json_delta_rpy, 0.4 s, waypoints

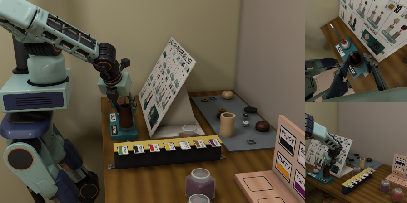R 300 -85 110, 22 54 -81, 93 -37 1, 51. Base. Camera 235 -1287 599, 13 92 -36, 99 -14 -1

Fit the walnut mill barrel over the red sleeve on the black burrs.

{"arm": {"position": {"x": -0.2, "y": -0.3, "z": -1.0}, "rotation": {"roll": 0.1, "pitch": -0.1, "yaw": 0.0}, "grip": 0.47}}
